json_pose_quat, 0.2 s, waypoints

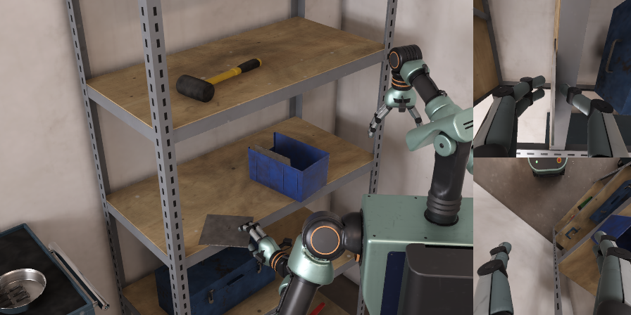R 622 19 272, 0 0 -100, 0 100 0, 126, tips 0 -75 146, 12 74 147, -12 74 147. L 445 460 4, 73 68 0, 0 0 -100, 22, tips 0 20 145, 12 -19 146, -12 -19 146. Camera -1004 289 1153, 85 11 -52, 11 -99 -3
{"right": {"position": [0.622, 0.019, 0.272], "rotation": [0.001, 0.000, -1.000, -0.001], "gripper": 0.126, "thumb": [0.000, -0.075, 0.146], "index": [0.012, 0.074, 0.147], "middle": [-0.012, 0.074, 0.147]}, "left": {"position": [0.445, 0.460, 0.004], "rotation": [0.648, -0.650, 0.281, -0.281], "gripper": 0.022, "thumb": [0.000, 0.020, 0.145], "index": [0.012, -0.019, 0.146], "middle": [-0.012, -0.019, 0.146]}}

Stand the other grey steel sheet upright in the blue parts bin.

{"right": {"position": [0.621, 0.018, 0.272]}, "left": {"position": [0.448, 0.462, 0.003], "gripper": 0.010, "thumb": [0.000, 0.014, 0.145], "index": [0.012, -0.012, 0.146], "middle": [-0.012, -0.013, 0.146]}}
